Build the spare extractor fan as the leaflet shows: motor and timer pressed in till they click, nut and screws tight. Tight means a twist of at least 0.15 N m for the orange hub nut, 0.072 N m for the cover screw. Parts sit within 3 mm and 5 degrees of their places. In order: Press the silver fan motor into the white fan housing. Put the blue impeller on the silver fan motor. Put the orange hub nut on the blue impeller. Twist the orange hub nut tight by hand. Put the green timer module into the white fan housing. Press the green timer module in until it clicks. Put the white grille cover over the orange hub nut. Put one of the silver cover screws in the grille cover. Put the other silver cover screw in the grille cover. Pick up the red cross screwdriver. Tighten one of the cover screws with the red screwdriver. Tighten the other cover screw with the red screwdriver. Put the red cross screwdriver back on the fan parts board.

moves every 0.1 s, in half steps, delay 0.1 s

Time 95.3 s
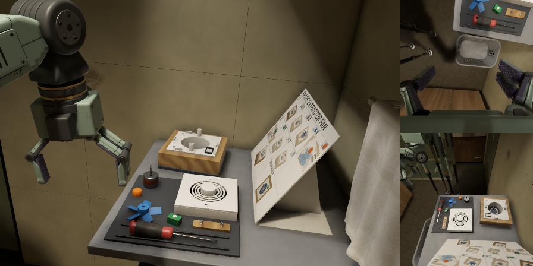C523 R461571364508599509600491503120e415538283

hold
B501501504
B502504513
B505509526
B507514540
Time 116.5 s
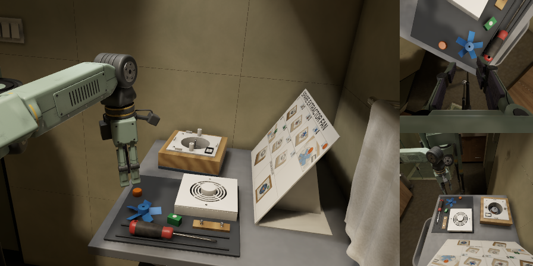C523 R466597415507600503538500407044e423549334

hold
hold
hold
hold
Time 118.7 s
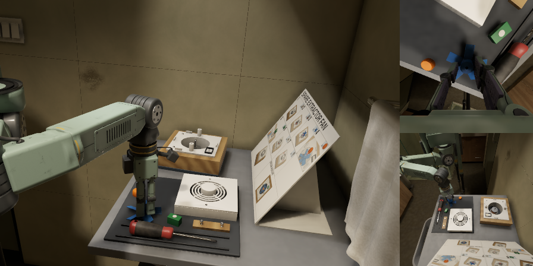C523 R476619418500600500536500407031e435557337

hold
hold
hold
hold
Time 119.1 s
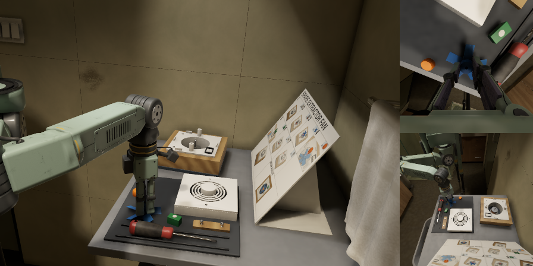C523 R476619418500600500536500407025e435557337

hold
R500484500
R500462500
R500430500
R503406505
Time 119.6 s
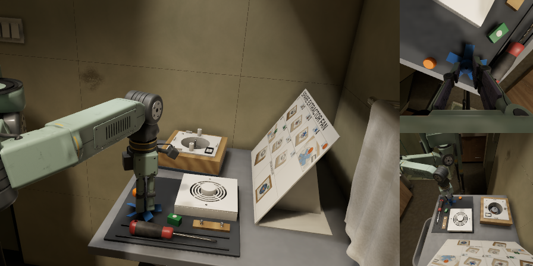C523 R476615418500600500536500407025e434555337

R509408521500496500500
R516424546499492502500
R528452577499486502500
R538476602500480500500
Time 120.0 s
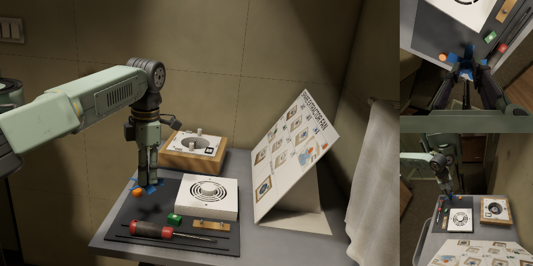C523 R477598422500600500539500408025e437546341

R544494616501478498500
R546498623501476498500
R547500626501476498500e592498609
R545500627501476498500
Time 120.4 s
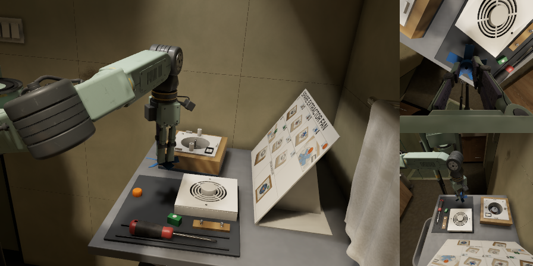C523 R487594448499600499554500416025e461541366

R546500625502476499500
R546500623502476499500
R547502626502476499500
R547502626501476498500
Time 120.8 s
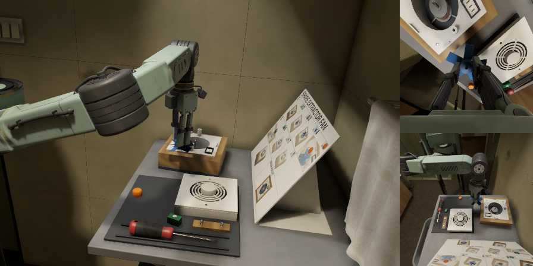C523 R496594470499600500566500425025e472542384

R546504623501476498500
R541508611501478496500
R529524575503486497500
R514534533
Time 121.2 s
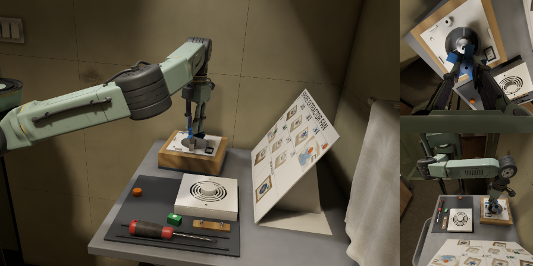C523 R505595497499600499579500438025e479545413

R505528505
hold
R500502500
hold
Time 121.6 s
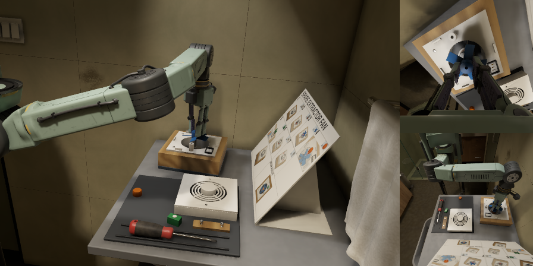C523 R506600499500600500579500439025e480547413

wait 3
R500502500500498500500
R502504501
R502508501
R502510501
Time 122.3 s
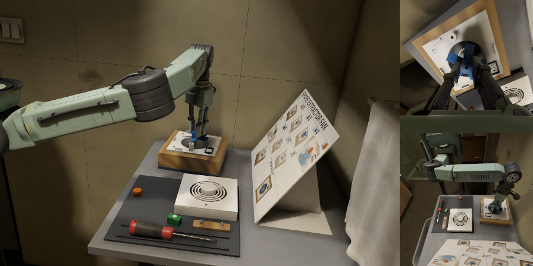C523 R507600499500600500579500439025e480547413

R500510500
R500510500
R500508500
R504506499
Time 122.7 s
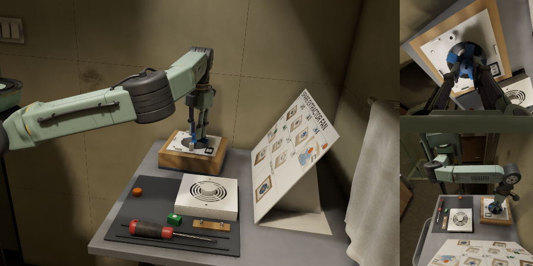C523 R507602499500600500579500439025e480548413

hold
R498502501
R495502503
R498502499
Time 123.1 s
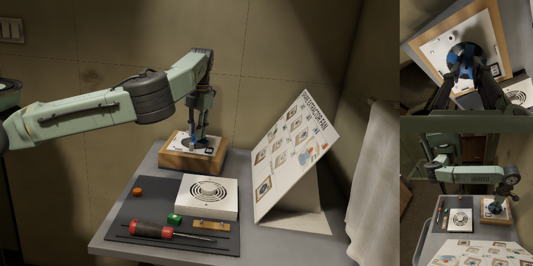C523 R507603499500600500579500439025e480548413

R504502495
R502502499
R501502504
R499502504498500499500
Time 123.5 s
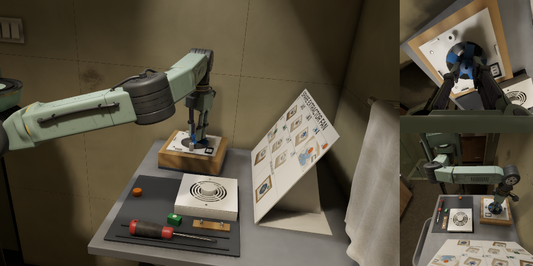C523 R507603499500600501579500439025e480549413

R498502499
R497502495
R501502498
R502504501
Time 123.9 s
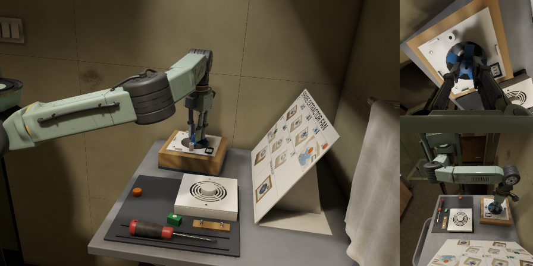C523 R506604499501600500579500439025e480548413

R501508502
R499510502
R500512500
R500512500
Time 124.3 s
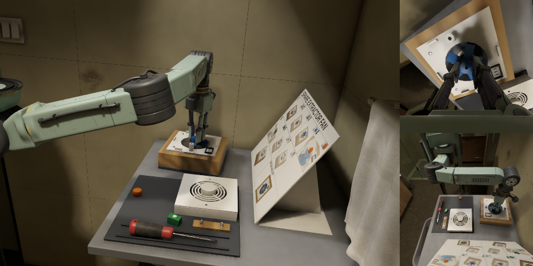C523 R507605499500600500579500439025e480549413

R500512500
R500510500
R500512500
R500510500
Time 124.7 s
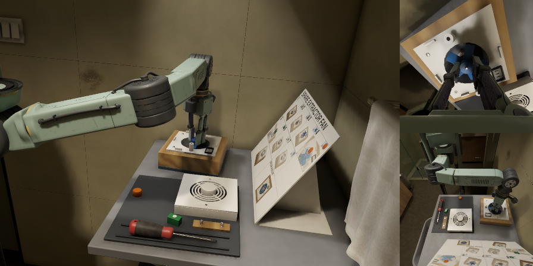C523 R507608499500600500579500439025e481550413

R500506500
hold
hold
R500502500500500500511
hold
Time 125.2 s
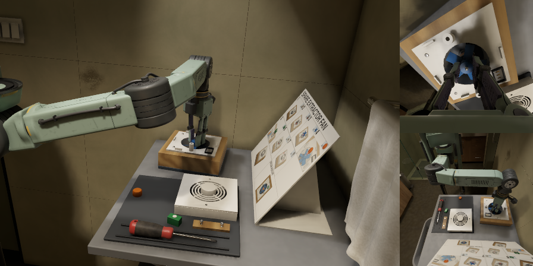C523 R507609499500600500579500439026e481551413

hold
hold
hold
hold
R500482500
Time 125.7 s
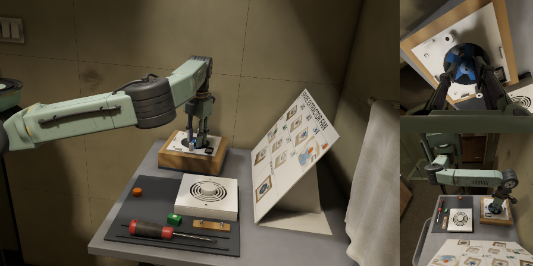C523 R507609499500600500579500439036e481551413

R499462498500500500506
R494436492
R487426480500502500500
R466442451500506500500
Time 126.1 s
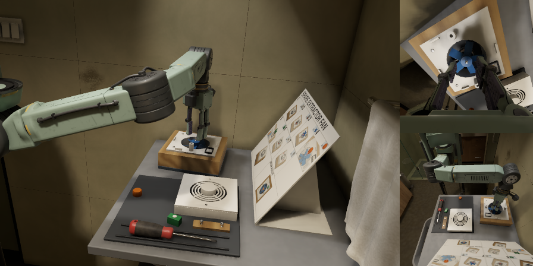C523 R506600498500600500579500439042e480548412

R446476420499510502500
R434498402499512502500
R431504397499512502500
R428506394499512502500e465498390
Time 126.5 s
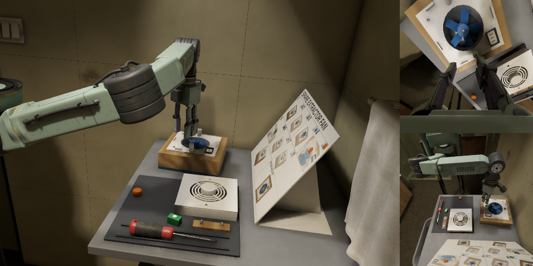C523 R493595479501600500574500433042e474541391

R428506394499512502500e456502390
R426506394499512502500e447502393
R426506394498512501500e440504396
R425506391497514503500e432508395
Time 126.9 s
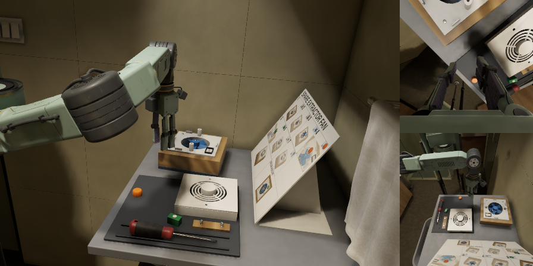C523 R480595460501600501569500428042e467541374

R427506392499514504500
R429506399499512502500
R435506407499510502500
R451506430499508502500
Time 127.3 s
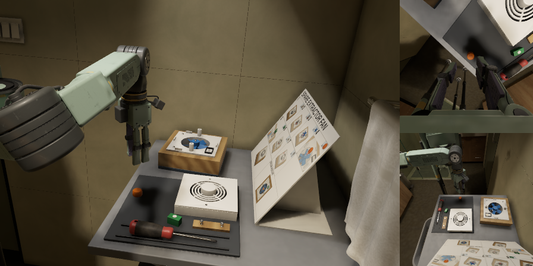C523 R465596439501600500562499422042e451543353

R469504456499506504500
R485502479
hold
hold
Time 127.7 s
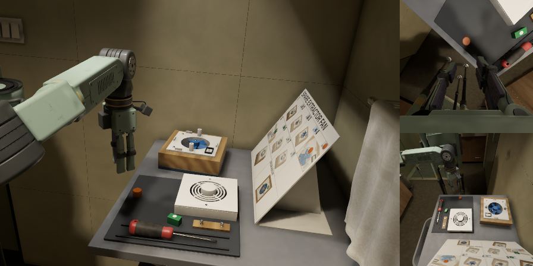C523 R459597431500600500560500420042e440547343

hold
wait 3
R505510504
R512524510
R522542517
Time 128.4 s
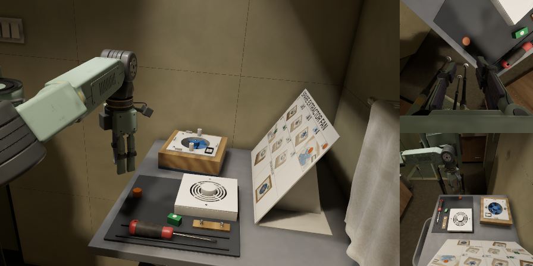C523 R460599432500600500560500420042e441547344

R531556523
R535564524
R531564523
R520560516
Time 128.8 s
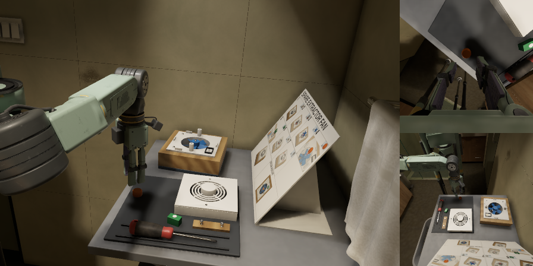C523 R466610436499600500559500420042e447550347

R510552509
R503542503
R502532501501500498500
R500518500
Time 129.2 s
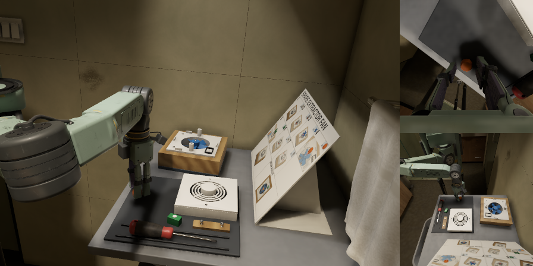C523 R468620438499600500560500420042e451554349

hold
hold
R500498500500500500470
hold
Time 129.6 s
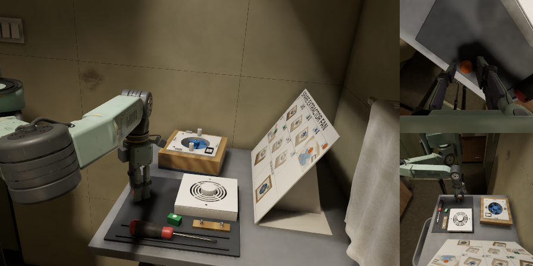C523 R468622438500600500560500420042e452555349

hold
hold
hold
hold
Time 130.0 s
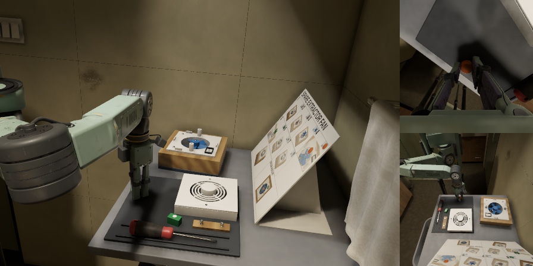C523 R468622438500600500560500420024e452555349

hold
hold
hold
hold
R500484500
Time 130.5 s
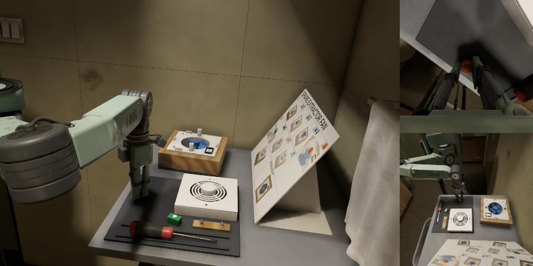C523 R468622438500600500560500420024e452555349

R500462500
R502428501500498500500
R503406503500494500500
R509408513500478500500
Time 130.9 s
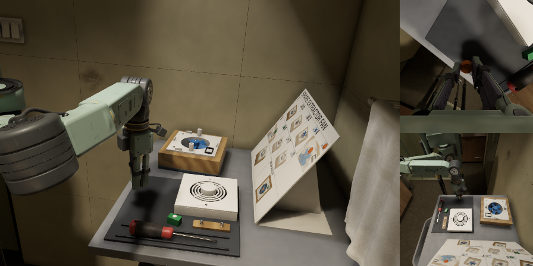C523 R469608438500600500561500421024e450549349

R516426525499458502500e527490529
R527452545499428502500
R537478560500406500500
R541494568500392500500
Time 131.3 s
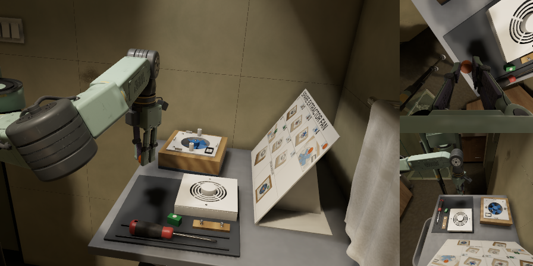C523 R473597446500600500590500456024e459550358

R544498571500386500500e557506570
R544500571501384498500e549502570
R544500571501382498500e548512572
R544502571501384498500e539502569
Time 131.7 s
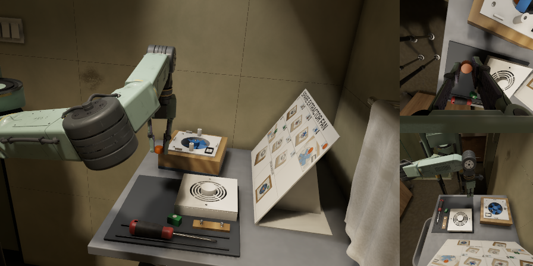C523 R483597461499600500593501536024e470552373

R544502571501384498500e532496569
R544498571502384499500e532508571
R544500571502382501500e526498570
R546502571502382499500e522494575
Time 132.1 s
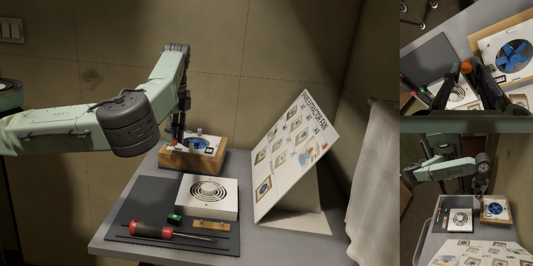C523 R491597473499600500546501589024e476553384

R544500571501384496500
R544500571501384498500
R544502573501382498500e514500577
R543504568501388498500e506490573
